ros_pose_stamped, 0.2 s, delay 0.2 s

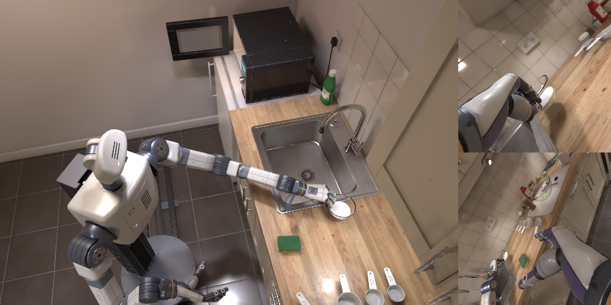R 487 -117 243, 39 91 -16, 85 -42 -31, 96, tips 15 -12 123, 21 106 124, 4 106 125, -13 107 122, -28 104 102. L 799 400 78, 63 18 -76, -77 0 -64, 0, tips 16 -36 123, 21 -50 125, 5 -50 124, -12 -56 121, -27 -49 109. Base. Camera 709 -414 1497, -25 52 -82, 92 39 -3
right_pose: {position: {x: 0.4867, y: -0.1170, z: 0.2429}, orientation: {x: -0.694, y: -0.314, z: -0.478, w: 0.437}}
right_gripper: {position: 0.0960}
right_thumb: {thumb_x: 0.0149, thumb_y: -0.0120, thumb_z: 0.1231}
right_index: {index_x: 0.0211, index_y: 0.1056, index_z: 0.1242}
right_middle: {middle_x: 0.0039, middle_y: 0.1063, middle_z: 0.1253}
right_ring: {ring_x: -0.0126, ring_y: 0.1067, ring_z: 0.1216}
right_little: {little_x: -0.0282, little_y: 0.1044, little_z: 0.1022}
left_pose: {position: {x: 0.7989, y: 0.3998, z: 0.0778}, orientation: {x: -0.684, y: 0.641, z: -0.178, w: 0.298}}
left_gripper: {position: 0.0000}
left_thumb: {thumb_x: 0.0165, thumb_y: -0.0362, thumb_z: 0.1230}
left_index: {index_x: 0.0213, index_y: -0.0504, index_z: 0.1248}
left_middle: {middle_x: 0.0054, middle_y: -0.0503, middle_z: 0.1240}
left_ring: {ring_x: -0.0122, ring_y: -0.0562, ring_z: 0.1209}
left_little: {little_x: -0.0273, little_y: -0.0486, little_z: 0.1089}
base: {forward: 0.0000, left: 0.0000, turn_left: 0.000}

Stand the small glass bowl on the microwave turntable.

right_pose: {position: {x: 0.4860, y: -0.1169, z: 0.2431}, orientation: {x: -0.694, y: -0.314, z: -0.479, w: 0.436}}
left_pose: {position: {x: 0.7252, y: 0.3795, z: 0.1001}, orientation: {x: -0.659, y: 0.667, z: -0.191, w: 0.290}}
left_gripper: {position: 0.0003}
left_thumb: {thumb_x: 0.0195, thumb_y: -0.0720, thumb_z: 0.1041}
left_index: {index_x: 0.0185, index_y: -0.0274, index_z: 0.1129}
left_middle: {middle_x: 0.0052, middle_y: -0.0419, middle_z: 0.1195}
left_ring: {ring_x: -0.0121, ring_y: -0.0525, ring_z: 0.1198}
left_little: {little_x: -0.0273, little_y: -0.0488, little_z: 0.1088}
base: {forward: -0.0001, left: 0.0001, turn_left: 0.000}
